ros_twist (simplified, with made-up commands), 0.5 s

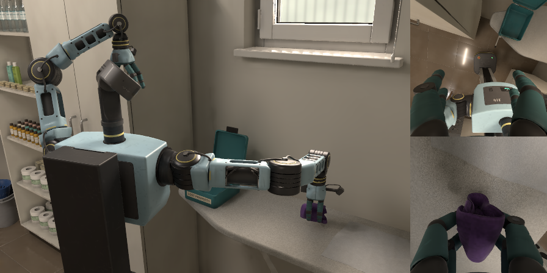R 411 -573 931, 0 0 -100, -100 -4 0, 20, tips 19 -21 131, 19 15 133, -19 14 133, -19 -15 133. L 324 128 1395, 0 0 -100, 0 -100 0, 112, tips 19 66 131, 19 -66 131, -19 -66 131, -19 66 131. Base. Camera -840 -679 1679, 87 37 -34, 38 -93 -3

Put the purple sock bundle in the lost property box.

right_twist: {linear: {x: 0.037, y: 0.146, z: 0.109}, angular: {x: 0.00, y: 0.01, z: -0.11}}
right_gripper: {position: 0.019}
right_thumb: {thumb_x: 0.000, thumb_y: 0.000, thumb_z: 0.000}
right_index: {index_x: 0.000, index_y: 0.000, index_z: 0.000}
right_middle: {middle_x: 0.000, middle_y: 0.000, middle_z: 0.000}
right_ring: {ring_x: 0.000, ring_y: 0.000, ring_z: 0.000}
left_twist: {linear: {x: 0.000, y: 0.000, z: 0.000}, angular: {x: 0.00, y: 0.00, z: 0.00}}
left_gripper: {position: 0.112}
left_thumb: {thumb_x: 0.000, thumb_y: 0.000, thumb_z: 0.000}
left_index: {index_x: 0.000, index_y: 0.000, index_z: 0.000}
left_middle: {middle_x: 0.000, middle_y: 0.000, middle_z: 0.000}
left_ring: {ring_x: 0.000, ring_y: 0.000, ring_z: 0.000}
cmd_vel: {linear: {x: 0.000, y: 0.000}, angular: {z: 0.000}}
